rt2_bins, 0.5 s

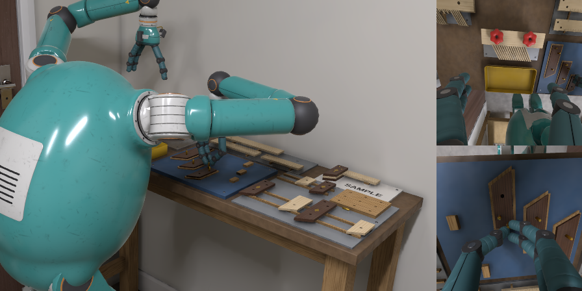R 382 -123 33, -3 6 -100, 2 100 6, 0, tips 0 -8 145, 12 7 147, -12 5 145. L 439 198 237, 0 0 -100, 0 -100 0, 126, tips 0 75 145, 12 -74 147, -12 -74 147. Base. Camera -848 -1065 640, 75 56 -34, 61 -79 5

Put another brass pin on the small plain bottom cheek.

0 128 128 126 128 128 128 255 128 128 128 128 128 128 128 128 128 128 128 128 128 128 128 0 128 128 128 128 128 128 128 128 128 128 128 128
